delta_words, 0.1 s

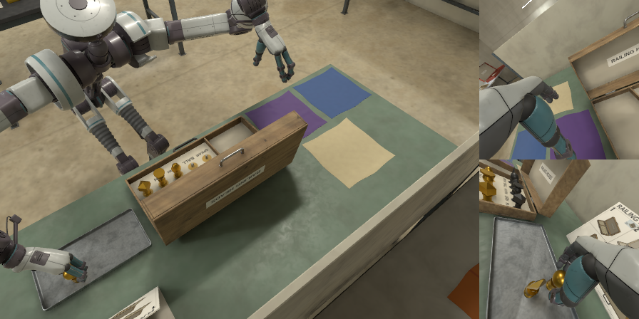R -571 991 330, 0 100 -1, 99 0 -13, 53, tips 22 21 153, 30 94 155, 6 95 154. L 90 748 998, 0 100 0, -74 0 67, 119, tips 22 14 152, 30 -130 154, 6 -130 154. Base. Camera 1056, -3 79 61, 100 4 0

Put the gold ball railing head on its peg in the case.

R down 1 close 2t500502500i500498500m500499500 L right 0 B500500500
